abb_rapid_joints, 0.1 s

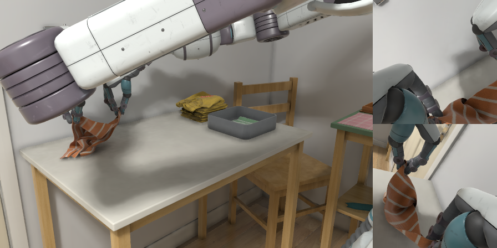R joints 87 28 -85 75 74 -44 0, 836 -9 113, 0 0 -100, 68 73 0, 0, tips 21 49 154, 32 64 155, 6 61 154. L joints 72 41 -65 92 40 -63 45, 814 183 130, 1 0 -100, -100 10 -1, 0, tips 21 -51 151, 30 -67 154, 6 -66 152. Torso joints 526. Camera -117 753 439, 61 -73 -30, -77 -64 0
T_ROB_R: MoveAbsJ [86.5,28.0,-85.5,74.8,74.3,-43.9,0.3], vmax, fine, tool0;
T_ROB_R: g_MoveTo 0.0;
T_ROB_R: Set_thumb [21.0,49.0,153.7];
T_ROB_R: Set_index [31.6,63.7,155.2];
T_ROB_R: Set_middle [6.1,61.5,154.3];
T_ROB_L: MoveAbsJ [71.8,41.3,-65.1,91.7,39.6,-62.8,44.9], vmax, fine, tool0;
T_ROB_L: g_MoveTo 0.0;
T_ROB_L: Set_thumb [21.2,-51.4,151.2];
T_ROB_L: Set_index [29.6,-67.2,154.0];
T_ROB_L: Set_middle [6.1,-66.0,152.3];
Set_torso [525.9];

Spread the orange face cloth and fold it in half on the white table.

T_ROB_R: MoveAbsJ [86.9,28.6,-85.7,76.1,72.7,-44.6,3.4], vmax, fine, tool0;
T_ROB_R: g_MoveTo 0.3;
T_ROB_R: Set_thumb [22.8,68.9,146.5];
T_ROB_R: Set_index [29.4,49.6,149.3];
T_ROB_R: Set_middle [6.6,55.4,151.3];
T_ROB_L: MoveAbsJ [71.9,41.4,-65.1,91.8,40.0,-63.0,44.7], vmax, fine, tool0;
T_ROB_L: Set_thumb [23.4,-61.9,147.4];
T_ROB_L: Set_index [29.5,-58.0,150.9];
T_ROB_L: Set_middle [6.1,-65.2,152.1];
